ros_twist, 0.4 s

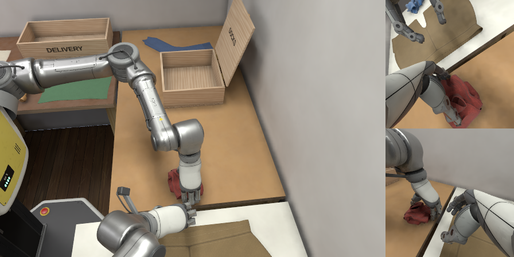R 601 -171 930, -3 47 -88, 100 6 0, 53, tips 13 16 134, 25 85 135, 6 85 135, -11 86 131. L 648 -34 841, -2 37 -93, -6 93 37, 100, tips 9 7 134, 25 -109 136, 7 -109 136, -11 -110 132. Base. Camera 621 -522 1697, 7 65 -76, 100 -9 1

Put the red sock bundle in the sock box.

right_twist: {linear: {x: 0.000, y: 0.000, z: 0.000}, angular: {x: 0.00, y: 0.00, z: 0.00}}
right_gripper: {position: 0.053}
right_thumb: {thumb_x: 0.000, thumb_y: 0.000, thumb_z: 0.000}
right_index: {index_x: 0.000, index_y: 0.000, index_z: 0.000}
right_middle: {middle_x: 0.000, middle_y: 0.000, middle_z: 0.000}
right_ring: {ring_x: 0.000, ring_y: 0.000, ring_z: 0.000}
left_twist: {linear: {x: 0.000, y: -0.002, z: -0.007}, angular: {x: 0.00, y: 0.00, z: 0.00}}
left_gripper: {position: 0.099}
left_thumb: {thumb_x: 0.000, thumb_y: 0.000, thumb_z: 0.000}
left_index: {index_x: 0.000, index_y: 0.000, index_z: 0.000}
left_middle: {middle_x: 0.000, middle_y: 0.000, middle_z: 0.000}
left_ring: {ring_x: 0.000, ring_y: 0.000, ring_z: 0.000}
cmd_vel: {linear: {x: 0.000, y: 0.000}, angular: {z: 0.000}}
